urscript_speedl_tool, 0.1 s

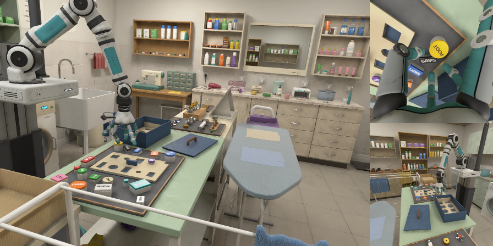R -280 452 1216, 1 100 -4, 57 3 82, 56, tips 0 -35 146, 113 -37 129, 21 29 147, -21 29 146, -113 -37 129. Base. Camera 519, 2 27 96, 100 -7 0

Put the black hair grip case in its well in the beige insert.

speedl(in_tool([-0.016, 0.021, 0.024, 0.04, -0.05, 0.17]), a=5)
rq_move(170)
set_thumb([0.000, -0.026, 0.000])
set_index([-0.012, 0.006, 0.001])
set_middle([0.011, 0.013, 0.001])
set_ring([-0.024, 0.033, 0.001])
set_little([0.000, 0.000, 0.000])
set_base([0.000, 0.000, 0.00])
